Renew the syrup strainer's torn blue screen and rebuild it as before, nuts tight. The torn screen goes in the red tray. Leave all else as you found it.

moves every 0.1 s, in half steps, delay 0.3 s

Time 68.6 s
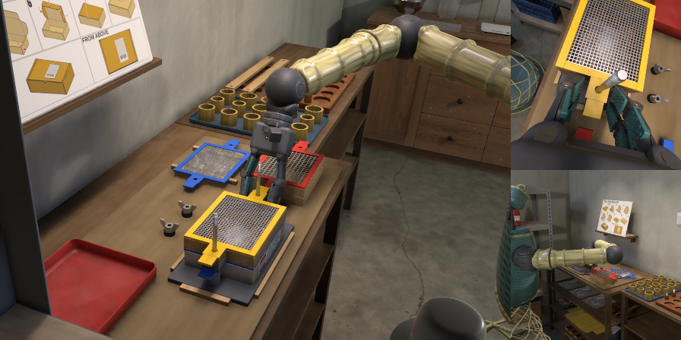C529 R510651494482587454406500535050e604591606

R500500500498500499460
R500500500500500500460
hold
hold
hold
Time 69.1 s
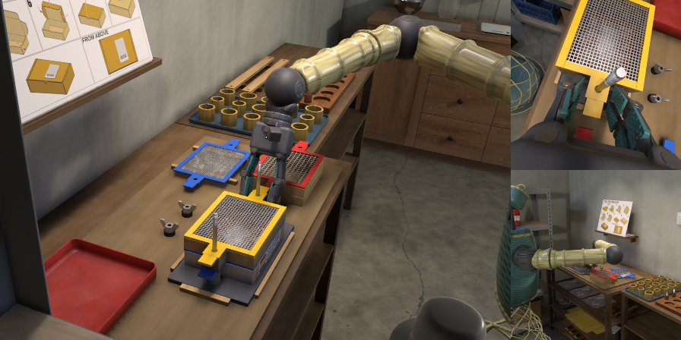C529 R510651494482586453407500536050e604592606

R501500498500500500460
hold
hold
hold
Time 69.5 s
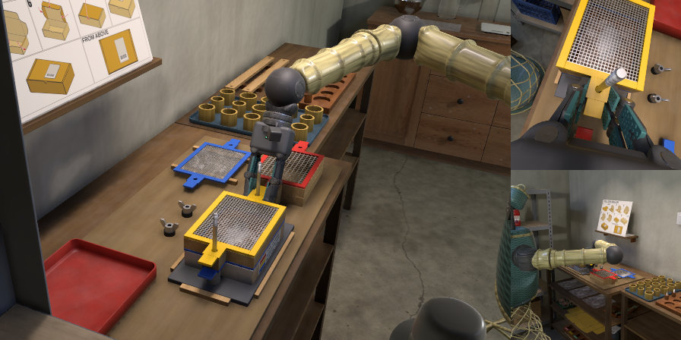C529 R510651494482586453407500535032e604592606

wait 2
R498486499496500502500
R498472499492500504500e513506509
R499462497e512502508
R499462497
R499464497
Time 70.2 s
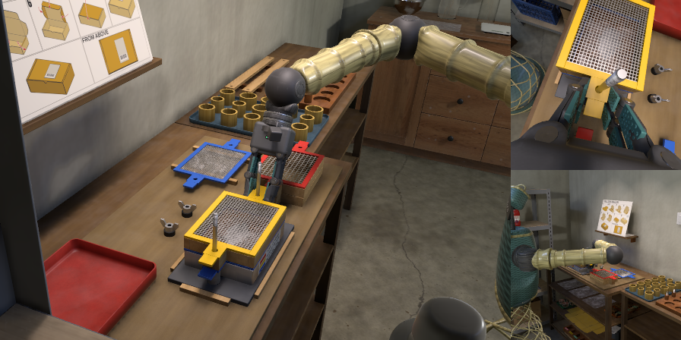C529 R510650493482586452407500536032e604591606

R499462497
R499464497
R498464499e503488499
R499464497e505494503
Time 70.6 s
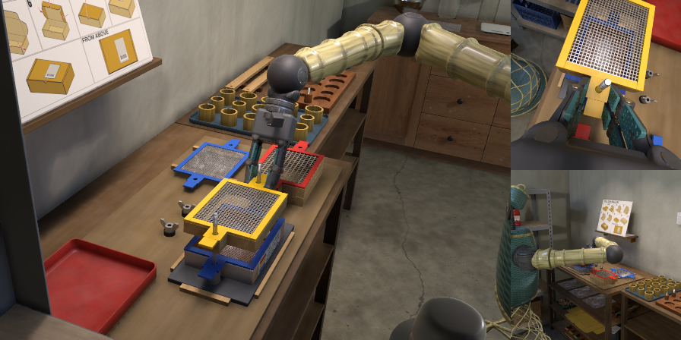C529 R510642494481585451406500535032e606589607

R499464497e505494503
R499464497
R499464497
R498458499
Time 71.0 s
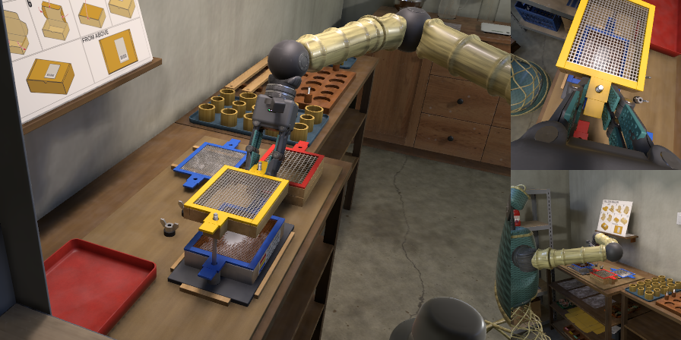C529 R510635494481585451406500535032e606586607

R498456499
R499460497e501488498
R500466500499502502500e501492498
R500482500
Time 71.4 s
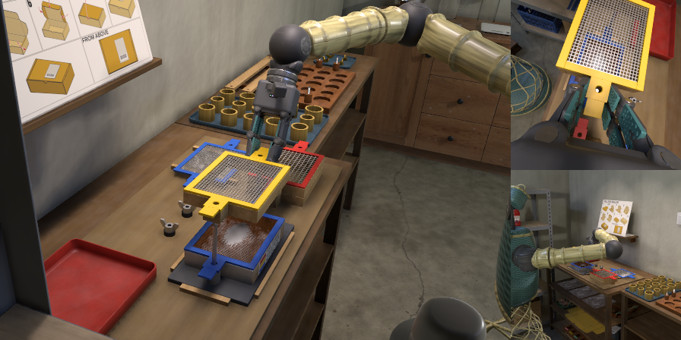C529 R510626494481585451406500535032e606582606

hold
hold
R511500530
R525500566e555512533
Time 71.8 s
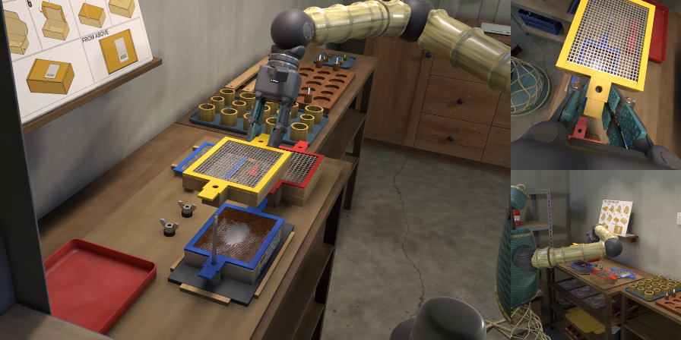C529 R510619493480585451407499536032e606579606

R538498597e579520544
R543500614498498499500e592520546
R544502620e594524543
R544502620501500498500e593520538
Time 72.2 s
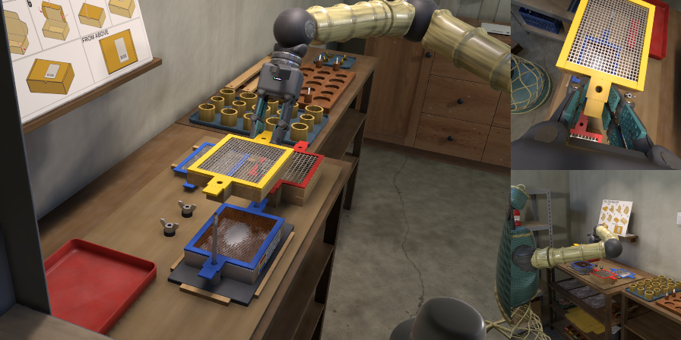C529 R512620500480585451407499536032e612580610

R544502620e592516532
R544500620501500498500e588518527
R545500618501500498500e589514522
R543506617e587514519
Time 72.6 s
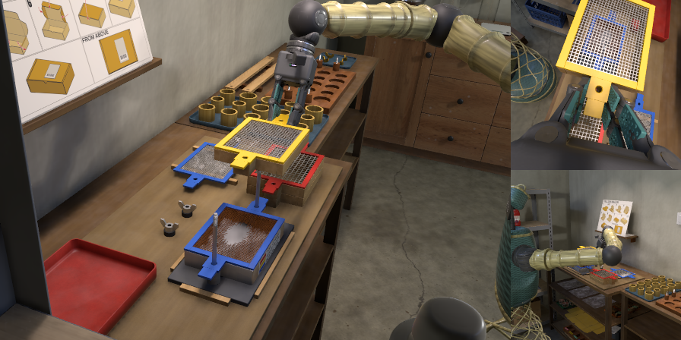C529 R522620526482585451406500535032e633585619

R538520604501500498500e573518514
R530538586e561520510
R521572558e542530507
R513594533
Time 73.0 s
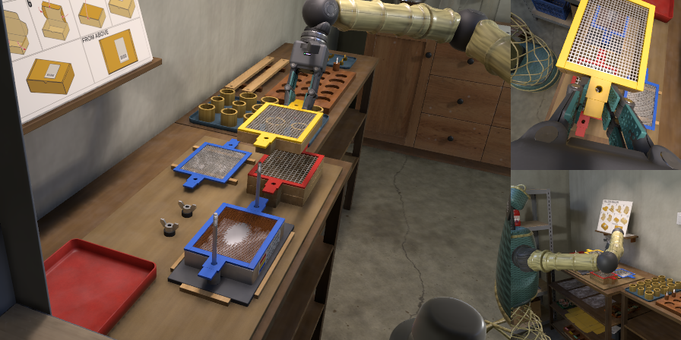C529 R532621552482586451406500535032e653588624

R507596517
R504580508
R501554503
R500534500
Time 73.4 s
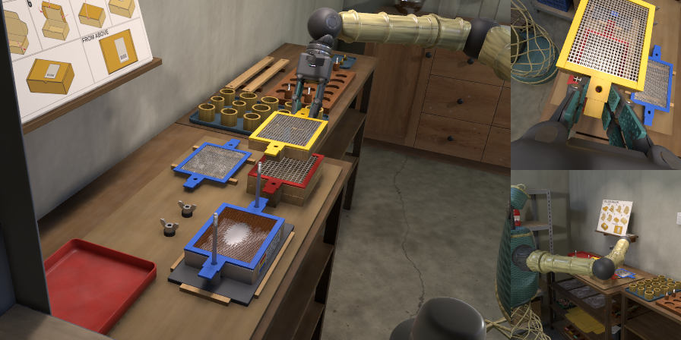C529 R537636566483586452406501535032e663594626

R501514498
R501504498
hold
hold
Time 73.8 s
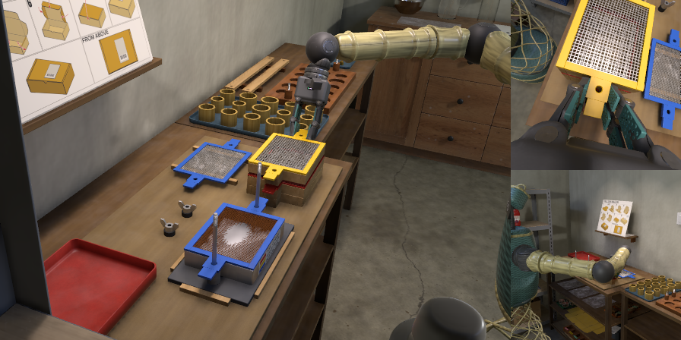C529 R538650568483586452406501535032e664597626

R501500498500500500518
hold
hold
hold
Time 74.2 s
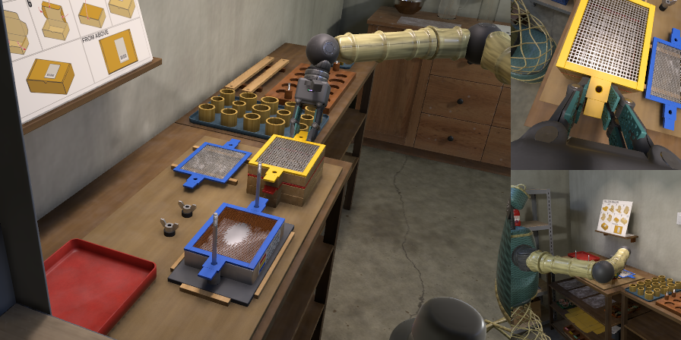C529 R538650568483586452406500535032e664597626

R498482499
R498454499e500494500
R495438487e491488499
R489446466503500499500e480484498
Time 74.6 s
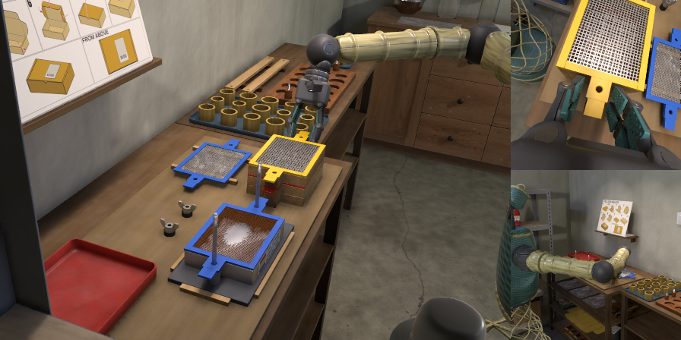C529 R538650568483586452406501535050e664597626

R477466435e453488494
R464490405503500499500
R457504386
R456506377503500499500e404490480
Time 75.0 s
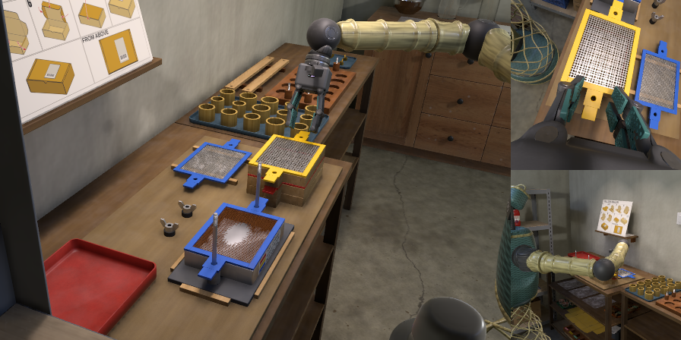C529 R536639563483587453406500535050e662595626

R457506376e399492474
R456506380e404490470
R456506380502500501500e398492464
R456504377503500499500e395490459
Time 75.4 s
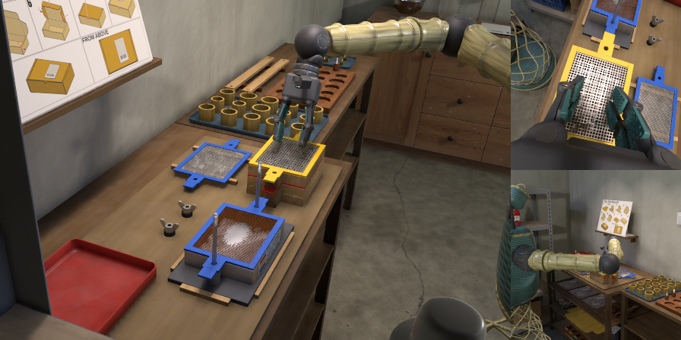C529 R527639538484588455406500535050e644592623

R460506382e398484451
R463510395502502501500e414490455
R471514419502502501500e431500462
R480524448
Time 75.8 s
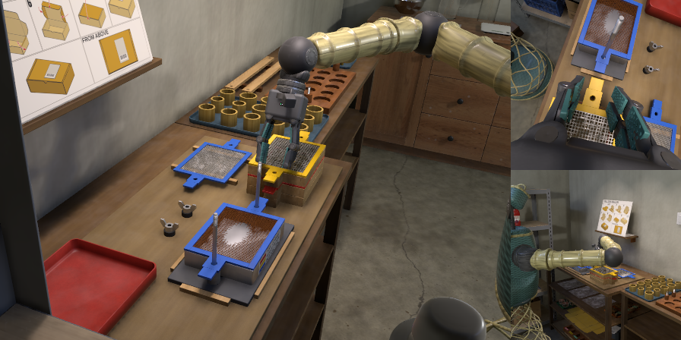C529 R517641511485589456406501535050e621590615

R487536467
R491546477
R495546487
R497538491e492524497
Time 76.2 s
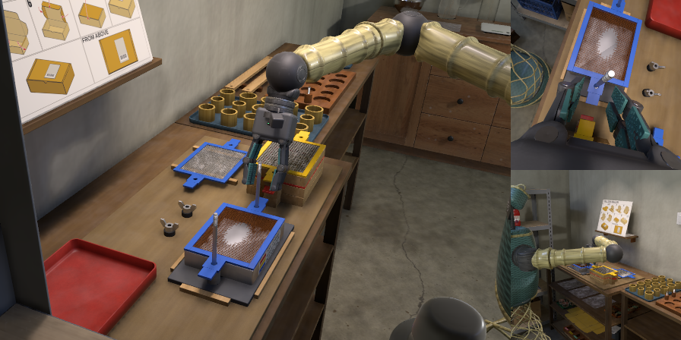C529 R511645495484589458406500535050e605589606

R497522493e493514495
R501510496e498506499
hold
R500496500
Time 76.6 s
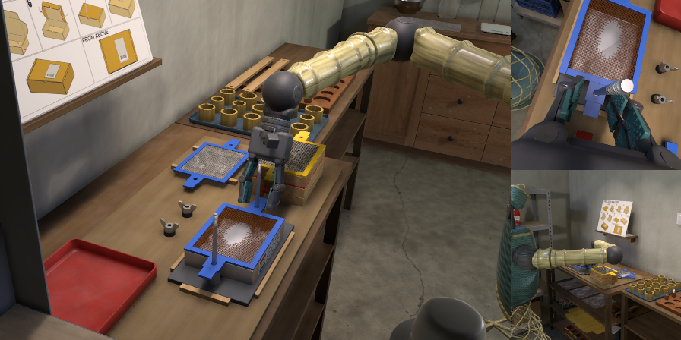C529 R510654492484589457406500535050e601593604

hold
hold
R501498503
R499496504
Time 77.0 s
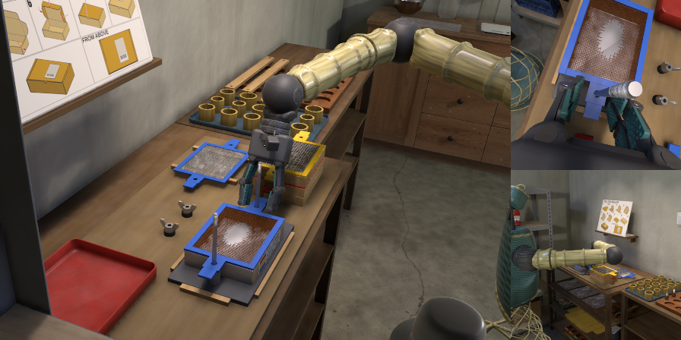C529 R510655492484589457406500535050e601593604

hold
hold
hold
R501500498500500500460
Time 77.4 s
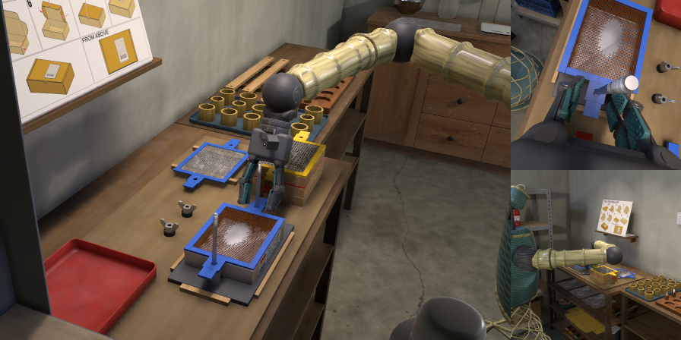C529 R510654493484589457407500535050e601593604

R501500498500500500460
R500500500500500500460
R500498500500500500469
hold
hold
